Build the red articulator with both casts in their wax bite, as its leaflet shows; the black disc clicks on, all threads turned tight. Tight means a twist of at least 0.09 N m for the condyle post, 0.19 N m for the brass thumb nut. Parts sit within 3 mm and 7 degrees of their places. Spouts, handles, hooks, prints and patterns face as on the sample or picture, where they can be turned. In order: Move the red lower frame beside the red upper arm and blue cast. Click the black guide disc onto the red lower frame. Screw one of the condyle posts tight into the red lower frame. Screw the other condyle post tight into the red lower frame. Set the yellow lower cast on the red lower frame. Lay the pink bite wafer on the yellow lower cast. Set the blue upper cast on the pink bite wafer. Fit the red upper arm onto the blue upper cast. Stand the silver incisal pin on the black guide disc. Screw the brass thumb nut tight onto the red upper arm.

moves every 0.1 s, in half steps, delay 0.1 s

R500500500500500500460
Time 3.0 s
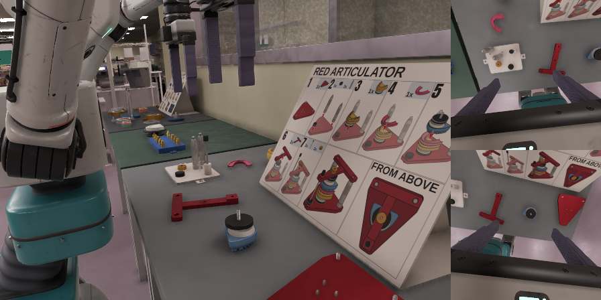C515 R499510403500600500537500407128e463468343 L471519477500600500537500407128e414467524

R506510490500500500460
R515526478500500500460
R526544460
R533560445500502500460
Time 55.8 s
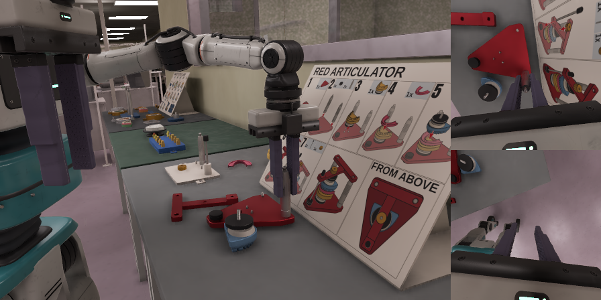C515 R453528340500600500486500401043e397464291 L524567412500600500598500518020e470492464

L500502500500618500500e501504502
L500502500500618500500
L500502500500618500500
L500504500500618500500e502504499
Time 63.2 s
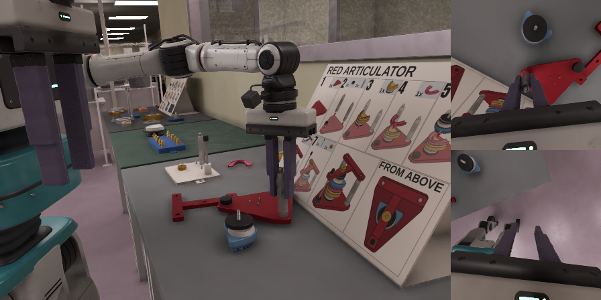C515 R453528340500600500486500401043e397464291 L523568412500600499425500567021e471497467

hold
L510506501498506492500
hold
L510504501
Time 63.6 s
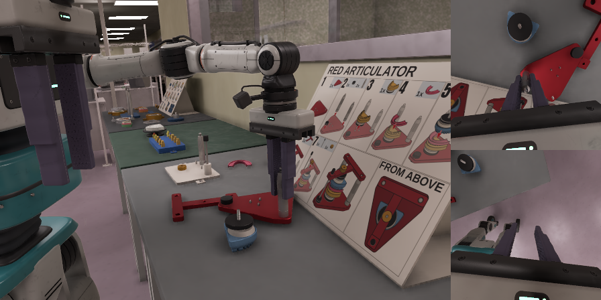C515 R453528340500600500486500401043e397464291 L523568412500600500439500579020e471497467

L512500500498500497500
L512496500500500500500
L509490500500498500500
L504486500500494500500
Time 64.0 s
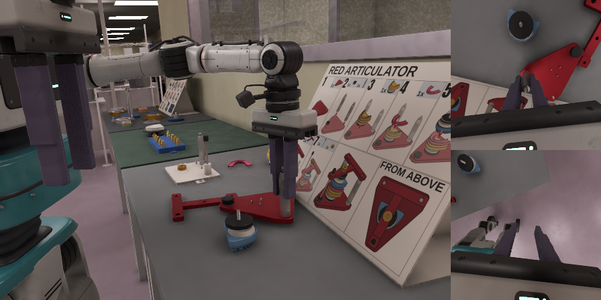C515 R453528340500600500486500401043e397464291 L524568412500600500439500579020e471497465

L503486501500482500504
L500490500502468499500
L499496498503456501500
L500494500503448501500e498492488
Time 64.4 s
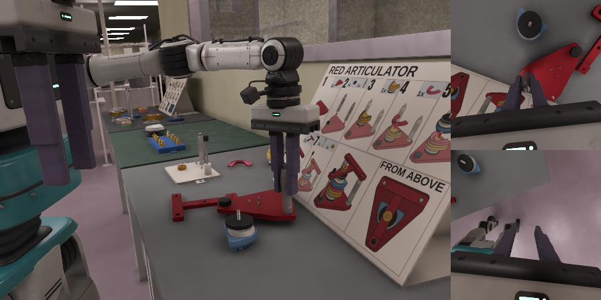C515 R454528340500600500486500401043e397464291 L525566412501600499426501567020e471497465

L500496500501452502500
L500500500503462501500
L499506498503476501500
L499508498501490502500
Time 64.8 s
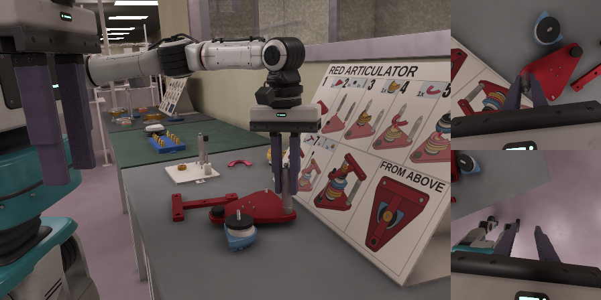C515 R453528340500600500486500401043e397464291 L525567412500600500408500539020e470496464

L498506501
L498504501
hold
L498502501
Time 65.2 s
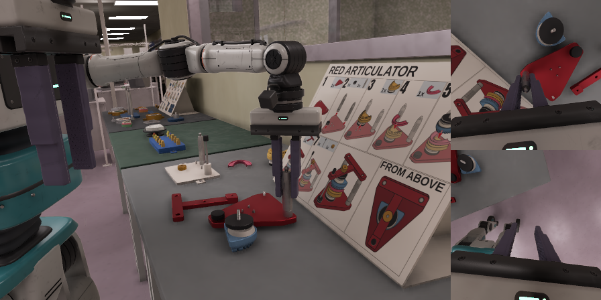C515 R453528340500600500486500401043e397464291 L525568412500600500407500537020e470497463

hold
L498500501502500499500
hold
hold
L498504501499500498511
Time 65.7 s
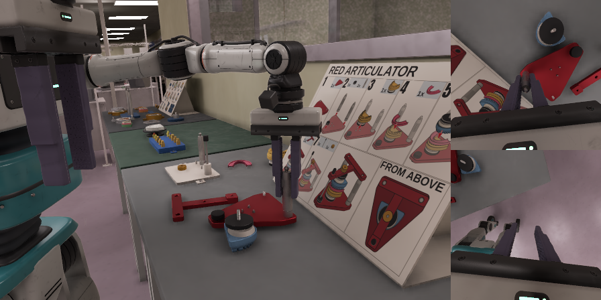C515 R453528340500600500486500401043e397464291 L525568412500600500407500537020e470497463

hold
hold
hold
hold
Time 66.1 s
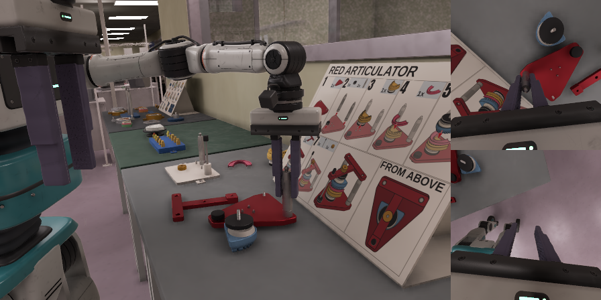C515 R453528340500600500486500401043e397464291 L525568412500600499407500536020e470497464

hold
L501496502
L500476500
L500454500
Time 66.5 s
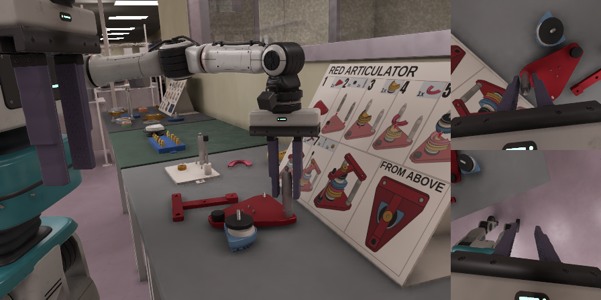C515 R453528340500600500486500401043e397464291 L525568412500600500407500537031e470497464

L500432500
L497422506500498500503e496454500
L484432532501492502500
L471452562501484502500
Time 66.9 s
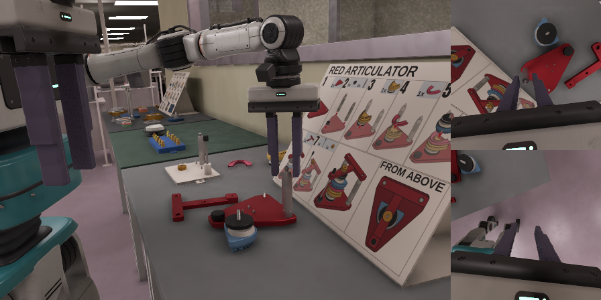C515 R453528340500600500486500401043e397464291 L525555412501600500407501536031e470490464

L462472583500466500500
L454482594500450500500
L452490598500442500500e477482616
L452494598499440503500e468482607
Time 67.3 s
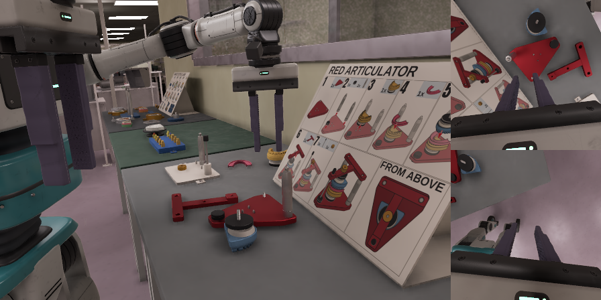C515 R453528340500600500486500401043e397464291 L517547429501600500401501513034e469484487

L452498598499440503500
L450500599499440503500
L451500601501440502500
L452500600501440502500
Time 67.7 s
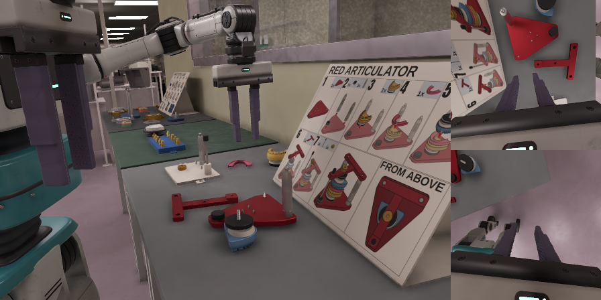C515 R453528340500600500486500401043e397464291 L507546450501600499405501468034e461482511

L452500598499440503500e439502580
L452500598499442503500
L452498598501442502500
L452498598501440502500
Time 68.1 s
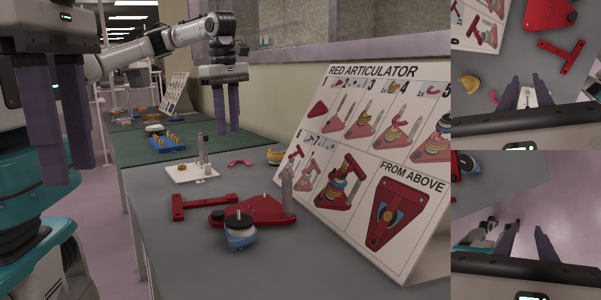C515 R453528340500600500486500401043e397464291 L497546472501600499429500430034e447483530

L452500600501442502500
L452500600501442502500
L453502597501442502500
L452506595501442502500
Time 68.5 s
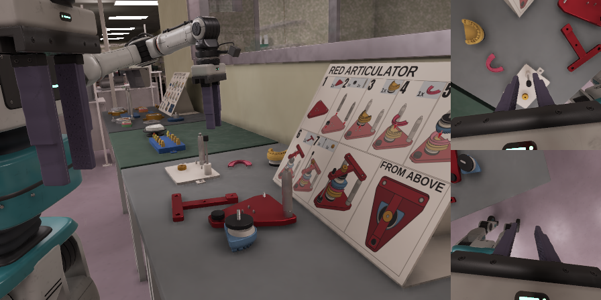C515 R453528340500600500486500401043e397464291 L486545494501600500467500406034e430489544

L454512594501444502500
L457520588501452502500
L470528565501468502500
L482530538501484502500
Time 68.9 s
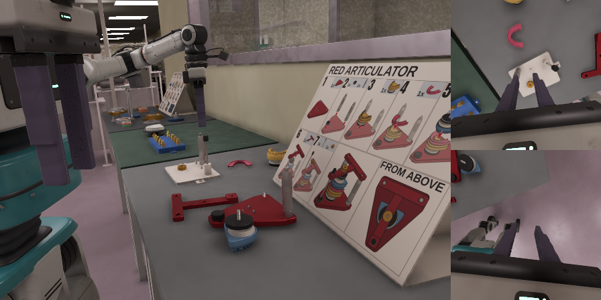C515 R453528340500600500486500401043e397464291 L477548515501600499508499400034e413498552

L493520516
hold
hold
L500500500
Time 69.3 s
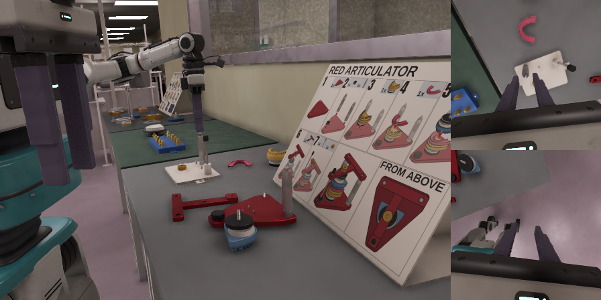C515 R453528340500600500486500401043e397464291 L474552520500600500515500401034e408501553

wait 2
L501520502
L503542501
L503560501
L500564500
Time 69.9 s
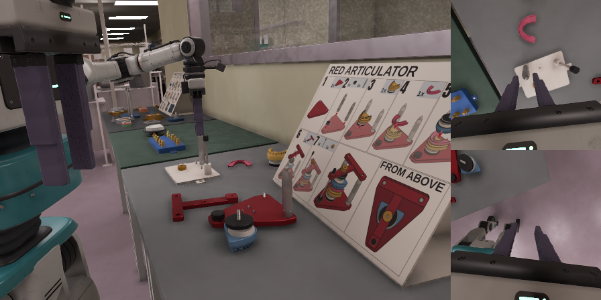C515 R453528340500600500486500401043e397464291 L475557521500600500515500401034e408501553

L500554500
L500540500
L500522500
hold
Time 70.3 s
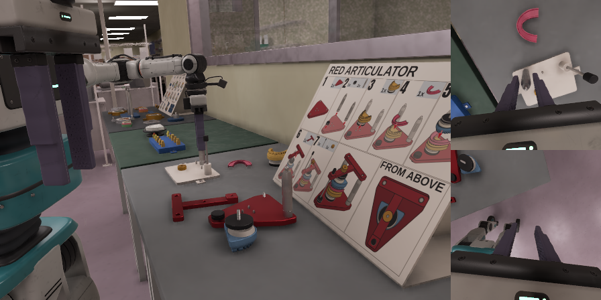C515 R453528340500600500486500401043e397464291 L475569521500600500515500401034e407502553

hold
L500498500500500500482
hold
hold
hold
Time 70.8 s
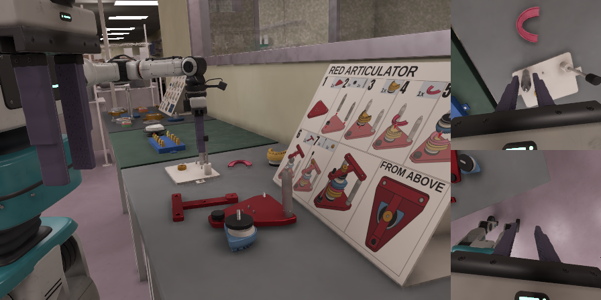C515 R453528340500600500486500401043e397464291 L475570521500600500515500401034e407502553

hold
hold
L500500500500500500495
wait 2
L507482496
L517464489500496500500
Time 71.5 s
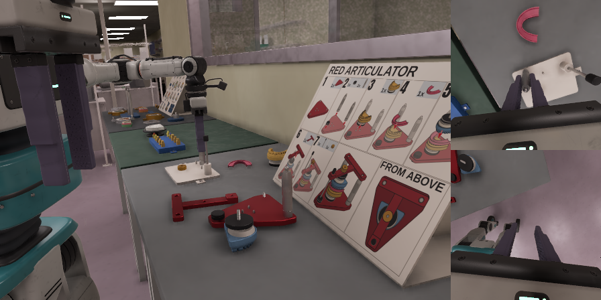C515 R453528340500600500486500401043e397464291 L475570521500600500515500401020e407502553

L538458470502484499500
L557460450502468499500e572464481
L564468434500456500500e583454472
L565474427499448498500e583456465
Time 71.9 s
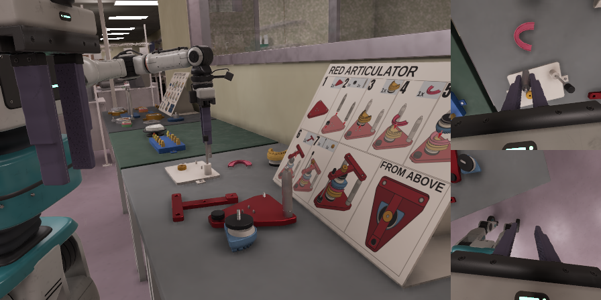C515 R453528340500600500486500401043e397464291 L482562514500600501527501404020e417498551

L560480419499444498500e580460458
L554482413499442498500
L548484409499442498500
L542486408499442498500
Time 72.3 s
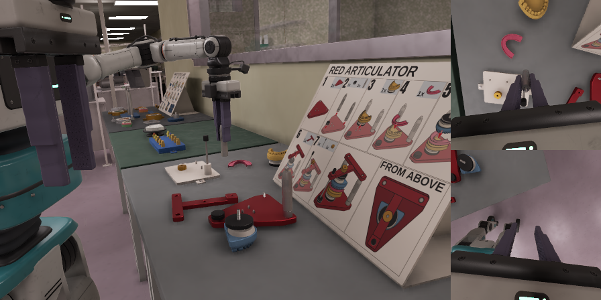C515 R453528340500600500486500401043e397464291 L495557496500600501564501423020e435489541

L537486406499444498500
L534486405499444498500
L533488404499442498500e554476433
L533488404499442498500e554476424
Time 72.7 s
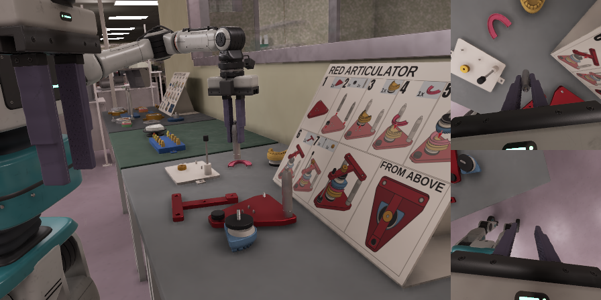C515 R453528340500600500486500401043e397464291 L503554475500600501590500457020e450484527

L533490404499444498500e548480423
L533494404499444498500e543488421
L536502409499446498500e540494416
L536510416499450498500e535502419
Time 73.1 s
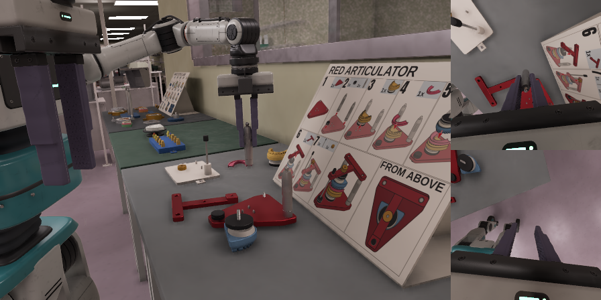C515 R453528340500600500486500401043e397464291 L510552454500600501600500499020e461479509

L528520439499466498500e524508441
L516524463499484498500
L508516486
L503506496
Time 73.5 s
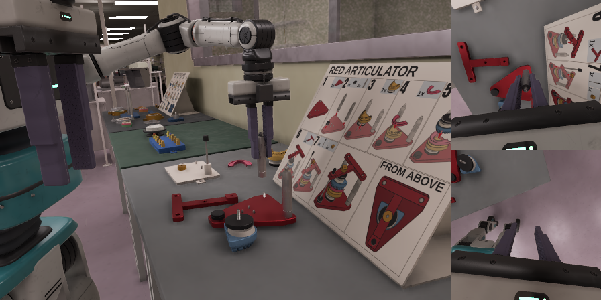C515 R453528340500600500486500401043e397464291 L516556440500600501597500525020e466481495

hold
hold
L500518500
L499536498498500501500
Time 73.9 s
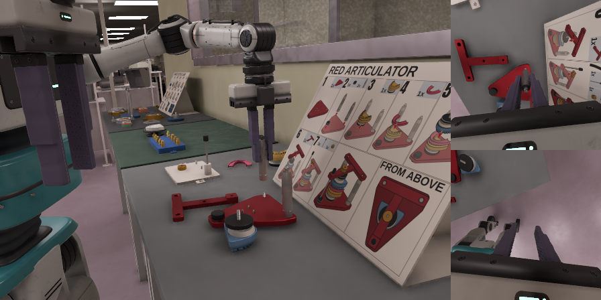C515 R453528340500600500486500401043e397464291 L516557439501600500597499525020e466481495

L499540498
L500532500
L500524500
L500518500
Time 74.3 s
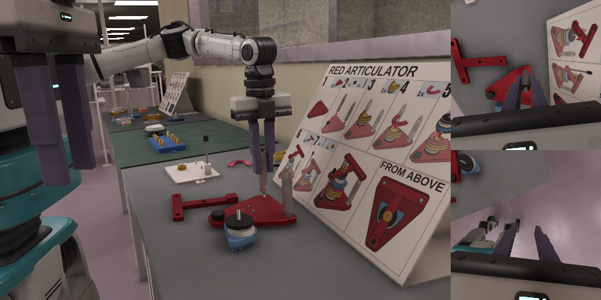C515 R453528340500600500486500401043e397464291 L516564439500600500597500525020e467485495

L500510500
hold
hold
L500502500500550500500e500500500
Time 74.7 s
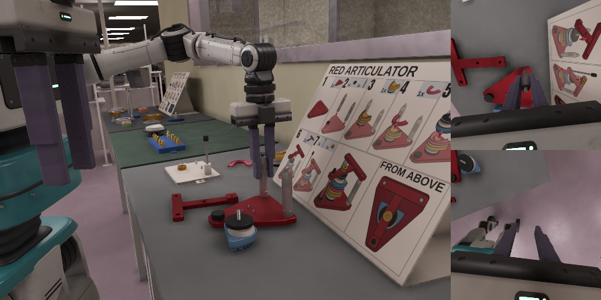C515 R453528340500600500486500401043e397464291 L516567439500600500597500525020e468486495

L500502500500600500500
L500502500500616500500
L501502502500616500500e500510504
L501502502500618500500
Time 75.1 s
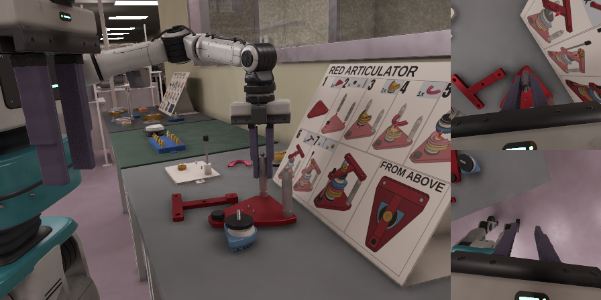C515 R453528340500600500486500401043e397464291 L516567439500600500594500467020e468488496

L501502502500618500500
L501502502500618500500e501508502
L501502502500618500500
L501502502500618500500
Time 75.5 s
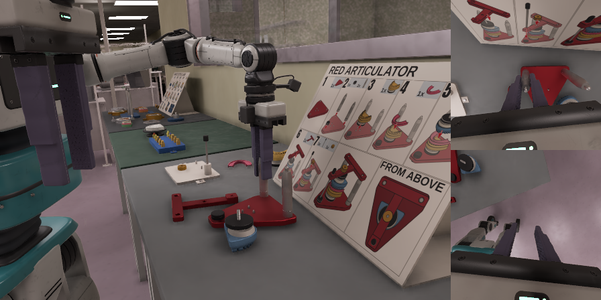C515 R453528340500600500486500401043e397464291 L516567439500600500533500406020e468490496

L501502502499618498500e500506504
L501502502499618498500
L501502502500618500500
L501502502500618500500e502506499
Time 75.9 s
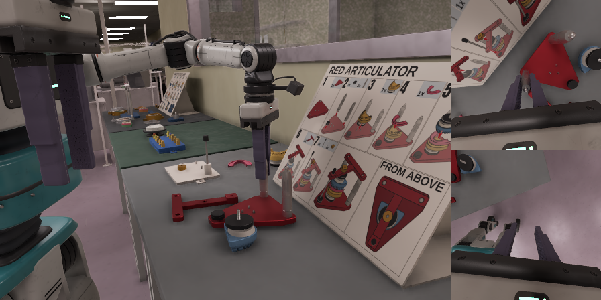C515 R453528340500600500486500401043e397464291 L516567439500600500447500415020e468492497

L501502502499618498500
L501502502500618500500
L503502501500618500500e502508499
L501502502500618500500
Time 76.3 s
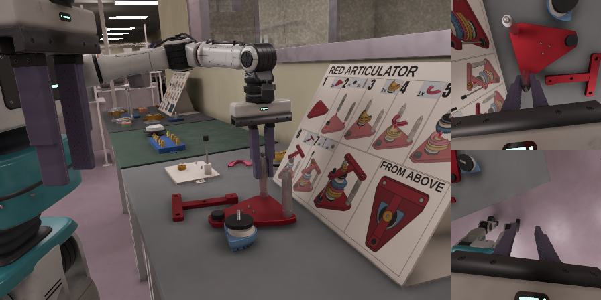C515 R453528340500600500486500401043e397464291 L516567439500600500401500488020e468494497

L500502500500618500500e500502500
L500502500500618500500
L500502500500618500500
L500502500500618500500e502504499
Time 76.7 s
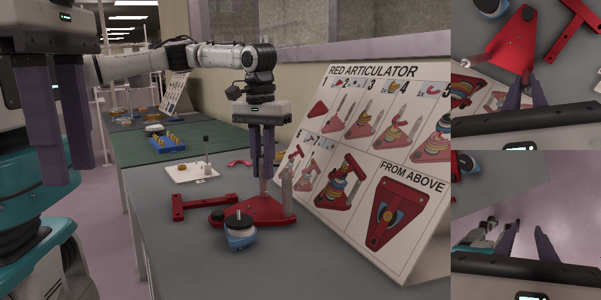C515 R453528340500600500486500401043e397464291 L516567439500600500429500570020e469495497

L500502500500618500500
L500502500500618500500
L500504500500610500510e502506499
L500504500500568500508
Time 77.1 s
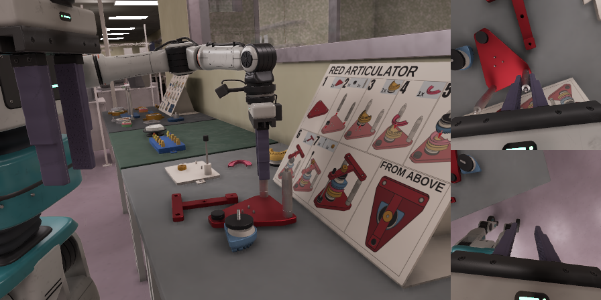C515 R453528340500600500486500401043e397464291 L516567439500600500510500599020e469496497

L500502500500524500500
L500502500
L502498499500492500500
L500498500500452500500
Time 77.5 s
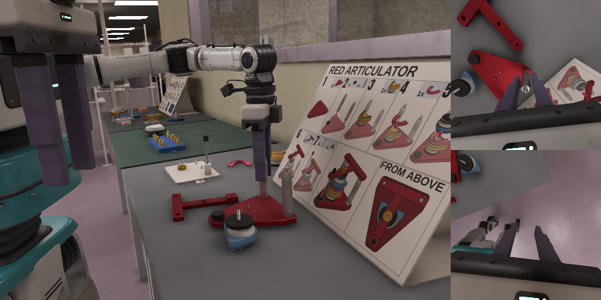C515 R453528340500600500486500401043e397464291 L516568439500600500540500592030e469496497

L499500498500410500500e499490498
L498500501500390500500
L500498500500388500500
L500498500500388500500
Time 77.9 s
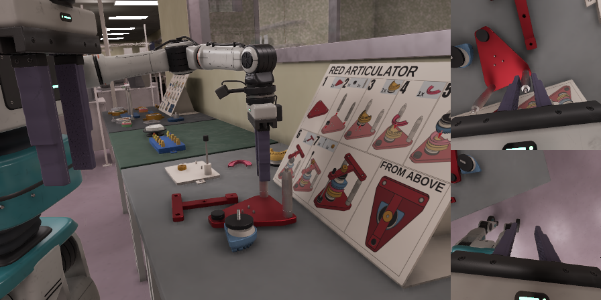C515 R453528340500600500486500401043e397464291 L516567439500600500485500599028e468495497

L500500500500388500500e498492501
L500500500500388500500
L500500500500386500500
L500500500500386500500e499490498
